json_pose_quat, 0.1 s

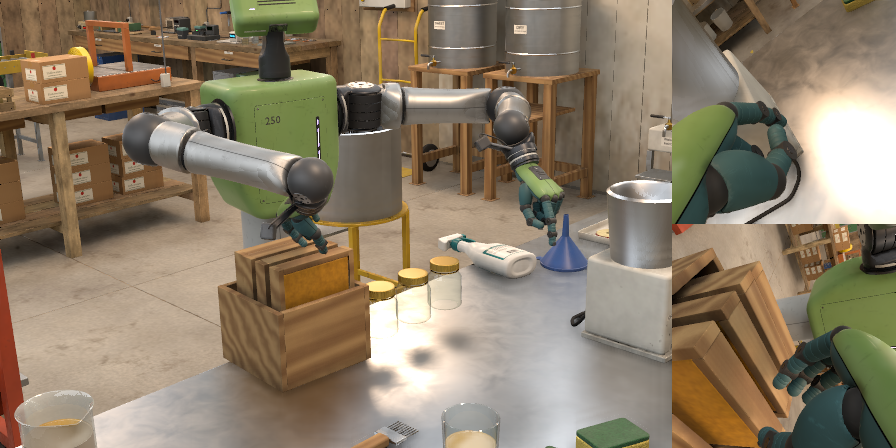R 496 -188 1102, -17 54 -82, -98 -14 11, 35, tips 15 22 124, 21 71 126, 4 73 125, -12 72 122, -28 73 109. L 571 282 1043, -2 -13 -99, -100 -8 3, 0, tips 33 -78 94, 29 -110 121, 5 -40 64, -10 -38 59, -22 -37 55. Camera 1857 -992 1626, -81 51 -30, 54 84 -4
{"right": {"position": [0.496, -0.188, 1.102], "rotation": [0.151, -0.710, 0.639, 0.256], "gripper": 0.035, "thumb": [0.015, 0.022, 0.124], "index": [0.021, 0.071, 0.126], "middle": [0.004, 0.073, 0.125], "ring": [-0.012, 0.072, 0.122], "little": [-0.028, 0.073, 0.109]}, "left": {"position": [0.571, 0.282, 1.043], "rotation": [0.056, 0.733, -0.677, 0.038], "gripper": 0.000, "thumb": [0.033, -0.078, 0.094], "index": [0.029, -0.110, 0.121], "middle": [0.005, -0.040, 0.064], "ring": [-0.010, -0.038, 0.059], "little": [-0.022, -0.037, 0.055]}}

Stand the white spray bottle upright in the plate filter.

{"right": {"position": [0.509, -0.206, 1.127], "rotation": [0.184, -0.687, 0.667, 0.224], "gripper": 0.033, "index": [0.020, 0.071, 0.126], "middle": [0.004, 0.071, 0.126], "little": [-0.028, 0.074, 0.109]}, "left": {"index": [0.029, -0.110, 0.122], "middle": [0.005, -0.040, 0.065], "ring": [-0.010, -0.037, 0.059]}}
